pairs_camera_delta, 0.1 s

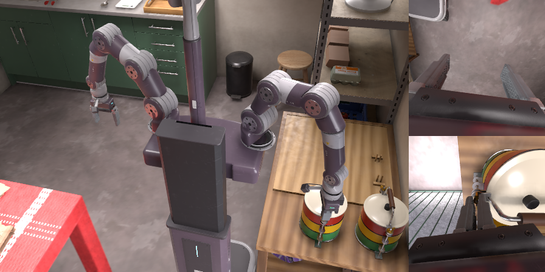R 444 291 1435, 6 74 67, 8 -67 74, 10. L -449 -71 1808, 5 74 67, -96 -15 24, 94. Base. Camera 1396, -5 -74 -67

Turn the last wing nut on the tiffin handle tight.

R: position x=+0 y=+0 z=+0 rotation rx=-0.5 ry=-0.6 rz=-0.7 grip=+1 | L: position x=+0 y=+0 z=+0 rotation rx=-0.1 ry=+0.0 rz=+0.0 | base forward=+0 left=+0 turn_left=+0.0
